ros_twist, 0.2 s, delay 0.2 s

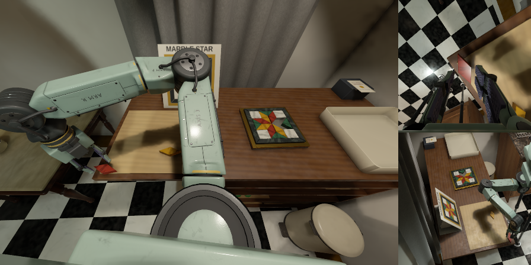R 395 384 872, 0 0 -100, 90 -44 0, 45. Base. Camera 231 7 1302, 61 6 -79, 10 -100 0

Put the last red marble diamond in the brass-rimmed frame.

twist: {linear: {x: -0.001, y: -0.001, z: -0.002}, angular: {x: 0.00, y: 0.00, z: 0.00}}
gripper: {position: 0.045}
cmd_vel: {linear: {x: 0.000, y: 0.000}, angular: {z: 0.00}}
